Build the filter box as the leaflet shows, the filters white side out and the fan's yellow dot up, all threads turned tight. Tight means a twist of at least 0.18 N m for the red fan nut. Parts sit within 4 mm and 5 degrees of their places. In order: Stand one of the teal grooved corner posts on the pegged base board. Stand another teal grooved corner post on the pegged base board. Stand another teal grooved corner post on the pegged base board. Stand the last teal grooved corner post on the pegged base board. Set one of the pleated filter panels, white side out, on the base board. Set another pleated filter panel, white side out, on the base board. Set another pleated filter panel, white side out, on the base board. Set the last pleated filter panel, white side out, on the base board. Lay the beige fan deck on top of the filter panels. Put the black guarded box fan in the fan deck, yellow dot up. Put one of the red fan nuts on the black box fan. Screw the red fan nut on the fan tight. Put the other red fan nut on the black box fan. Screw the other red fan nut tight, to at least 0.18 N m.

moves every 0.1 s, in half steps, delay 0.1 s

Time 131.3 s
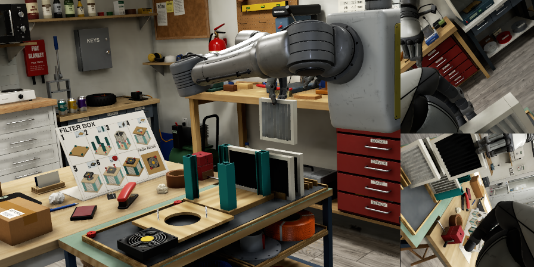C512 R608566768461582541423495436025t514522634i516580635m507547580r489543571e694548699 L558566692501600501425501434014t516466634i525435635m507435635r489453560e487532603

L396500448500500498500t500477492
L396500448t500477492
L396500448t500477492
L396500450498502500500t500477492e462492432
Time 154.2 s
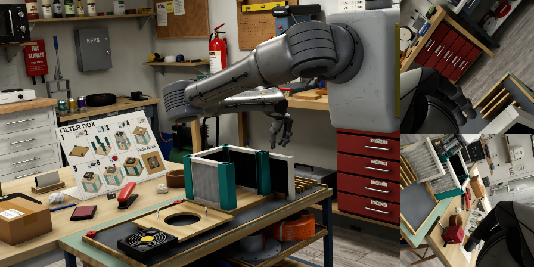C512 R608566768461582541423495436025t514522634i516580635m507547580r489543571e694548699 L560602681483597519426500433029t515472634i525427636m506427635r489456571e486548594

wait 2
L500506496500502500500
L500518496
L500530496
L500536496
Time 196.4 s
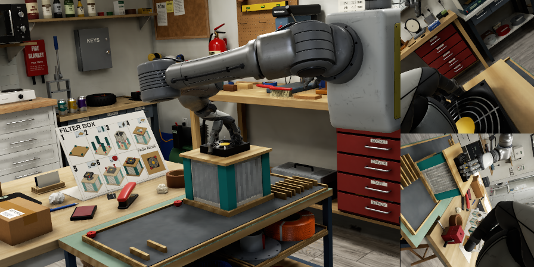C512 R608566768461582541423495436025t514522634i516580635m507547580r489543571e694548699 L516600679507600503426507433104t508518629i525383633m507386635r489386631e472531579

Lt500501499i500500499m500500499
Lt500500499m500500499r500500499
Lt500501499i500499499m500499499r500499499
Lt499505498i500494497m500494497r500494496
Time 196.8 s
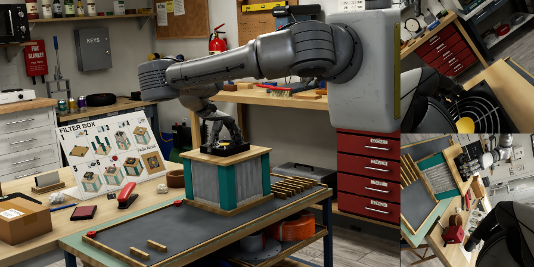C512 R608566768461582541423495436025t514522634i516580635m507547580r489543571e694548699 L516600679507600503426507433104t508521627i525383632m507385634r489385630e472531579

Lt499508497i500491494m500488492r500492494
Lt499505498i500493495m499491494r500492495
Lt500501500r499494496
L500494498t500499500
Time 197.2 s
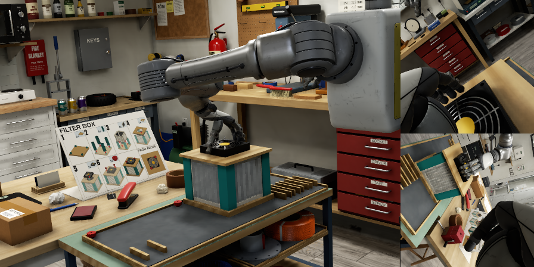C512 R608566768461582541423495436025t514522634i516580635m507547580r489543571e694548699 L516600679507600503426507433104t507525626i525375626m506374627r489375624e472531579

L500486498500500502500t500498500
L500466496
L502446496
L502438496
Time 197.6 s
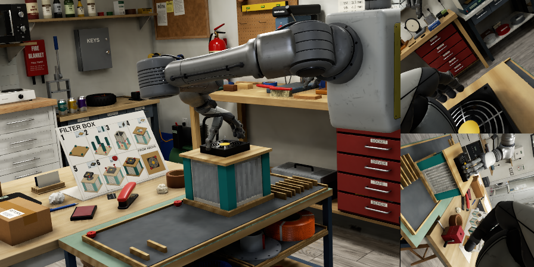C512 R608566768461582541423495436025t514522634i516580635m507547580r489543571e694548699 L516594679506600503426506433104t507523626i525374626m506374627r488374623e472528579

L500446496
L500466496
hold
L500496498
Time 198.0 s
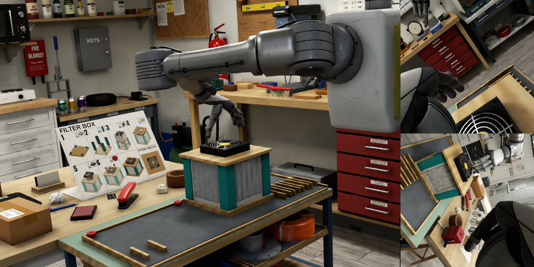C512 R608566768461582541423495436025t514522634i516580635m507547580r489543571e694548699 L516587678506600503426506433104t507523626i525374626m506374627r488374623e471524578

hold
hold
R500492496 L500494496e502492504
R500480496e494484503 L500482496e501480506
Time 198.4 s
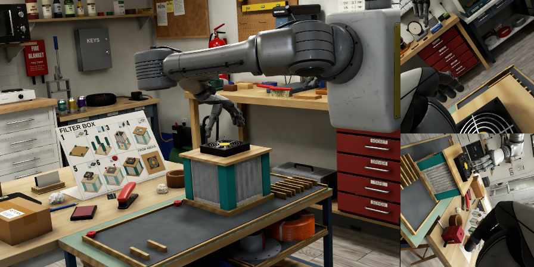C512 R608566768461582541423495436025t514522634i516580635m507547580r489543571e694548699 L516587679506600503426506433104t507523626i525374626m506374627r488374623e471523578

R500462496e494468503 L500464496e501466506
R500448496e493456505 L500450496e501458506
R500446496e493454505 L500446496e501456506
R500452496e492460503 L498452496e501462506
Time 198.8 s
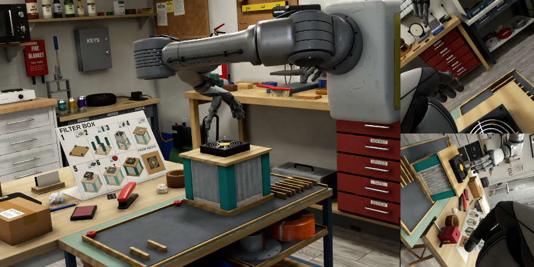C512 R608557768461582541423496436025t514522634i516580635m507547580r489543571e695539699 L517578679506600503426506433104t507523626i525374626m506374627r488374623e471514578

R500454496e492458503 L498454498e503460506
R500452496e494454503 L500454498e503458506
R500452496e494454503 L500452498e503456506
R500456496e494458503 L500456496e503460506
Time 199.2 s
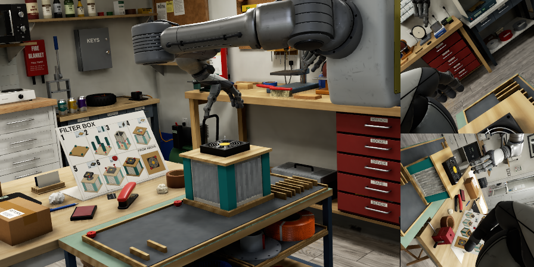C512 R608548768461582541423495436025t514522634i516580635m507547580r489543571e695530699 L516568679506600503426506433104t507523626i525374626m506374627r488374623e471505578

R500468496e494466501 L500468496e503466506
R500484496e494480501
hold
L500500496
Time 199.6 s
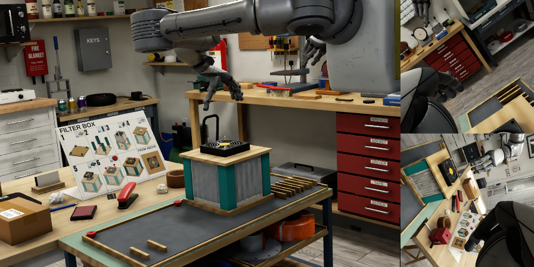C512 R608544768461582541423495436025t514522634i516580635m507547580r489543571e695525699 L516565679506600503426506433104t507523626i525374626m506374627r488374623e471500579

hold
hold
B501500500
R500496496 B507500499
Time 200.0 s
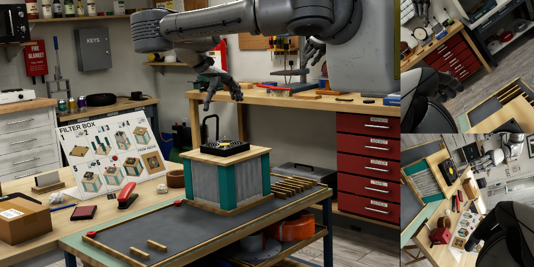C512 R608544768461582541423495436025t514522634i516580635m507547580r489543571e695525699 L516565679506600503426506433104t507523626i525374626m506374627r488374623e471500578

B517500496
B524500494
B522501495
B513501498
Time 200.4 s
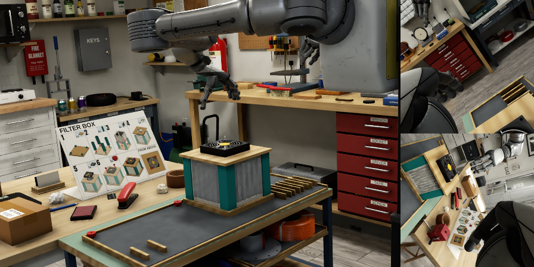C512 R604544774461582541423495437025t514522634i516580635m507547580r489543571e690525704 L512565686506600503425506434104t507523626i525374626m506374627r488374623e466501586

hold
hold
hold
hold
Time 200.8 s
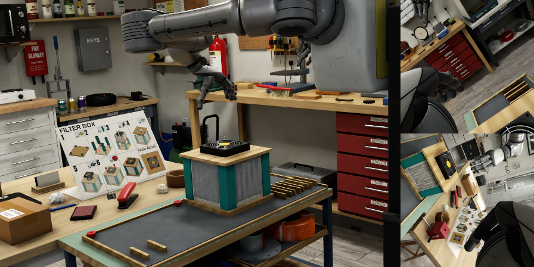C512 R605543773461582542423496437025t514522634i516580635m507547580r489543571e691525704 L512564685506600503425506434104t507523626i525374626m506374627r488374623e465500586

hold
hold
hold
hold
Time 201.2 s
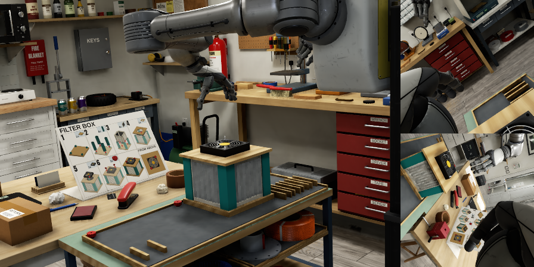C512 R603544775461582541423495437025t514522634i516580635m507547580r489543571e690525704 L511565687506600503425506434104t507523626i525374626m506374627r488374623e465500587

hold
hold
Li499501501
Lt500498501i500503503m500502501r500507502
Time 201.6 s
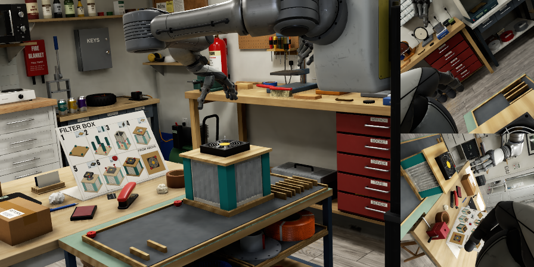C512 R604544774461582542423495437025t514522634i516580635m507547580r489543571e690525704 L512564686506600503425506434104t507523626i525374626m506374627r488374623e465500587

Lt501493504i500508506m500506504r499540503
Lt501490506i501511507m500510507r499574478
Lt501488505m501510506r500568452
Lt501493503i500506503r498536451
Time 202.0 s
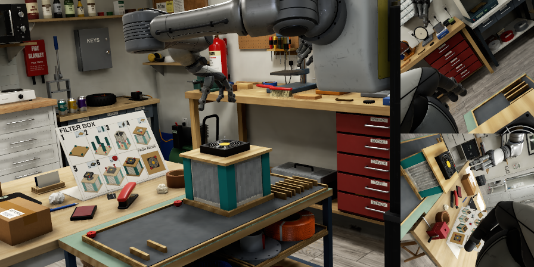C512 R604544774461582542423495437025t514522634i516580635m507547580r489543571e690525704 L512565686506600503425506434104t508513632i526384634m507384634r488449601e465500587

Lr501508472
Lm500501501
Lr501500496
L498500496498498500500t501495501i500505501m500505501
